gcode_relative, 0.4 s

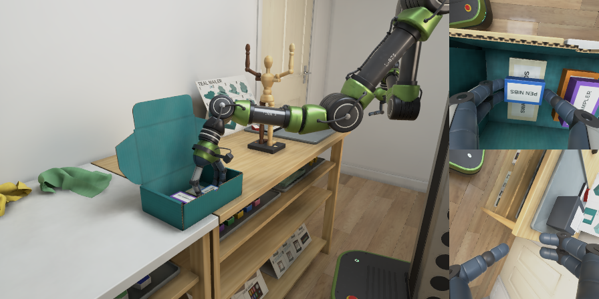R 213 -467 99, 59 14 -79, 73 32 60, 42, tips 0 -30 129, 12 29 131, -12 29 130. L 590 530 31, -1 -3 -100, 23 97 -3, 59, tips 0 38 145, 12 -38 147, -12 -38 147. Base. Camera 192 1250 436, 41 -85 -32, -90 -43 -1

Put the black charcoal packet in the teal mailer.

T1 G91 G1 X0.0 Y0.0 Z0.0 A0.0 B0.0 C0.0 S41.5
T2 G91 G1 X0.0 Y0.0 Z0.0 A0.0 B0.0 C0.0 S69.5
T2 M100 (thumb) 0.0 5.0 0.0
T2 M100 (index) 0.0 -3.5 0.0
T2 M100 (middle) 0.0 -3.2 0.0
